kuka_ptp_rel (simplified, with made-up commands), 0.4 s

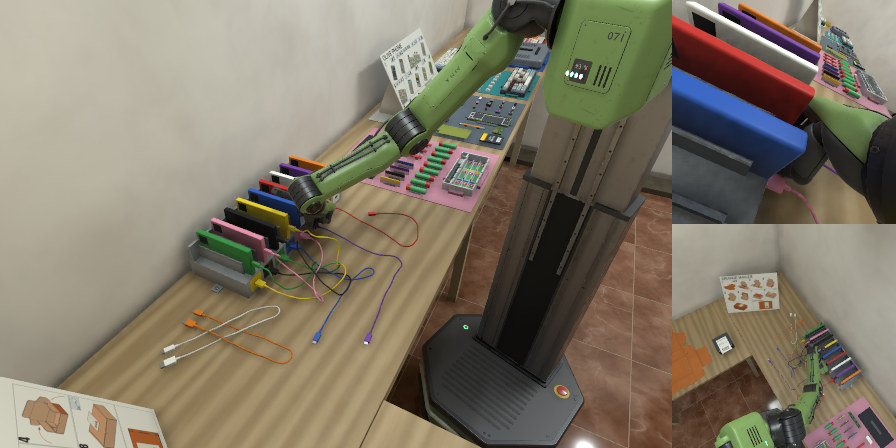R joints 20 27 52 -100 151, 373 -494 19, 9 -17 -98, -96 -29 -4, 5, tips 14 32 107, 18 60 108, 7 45 63, -10 43 56. Torso joints 840. Base. Camera 959 242 789, -52 -57 -63, -73 69 -2

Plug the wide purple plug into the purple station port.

PTP_REL {A1 -2.10, A2 -0.18, A3 5.72, A4 -4.09, A5 0.76}
GRIP(15.1)
SET_thumb({thumb_x 2.6, thumb_y -6.9, thumb_z 0.5})
SET_index({index_x -1.1, index_y 6.0, index_z 0.5})
SET_middle({middle_x 0.0, middle_y -1.4, middle_z 5.9})
SET_ring({ring_x 0.0, ring_y -1.2, ring_z 5.3})
SET_base({forward 0.1, left 0.0, turn_left -0.05})
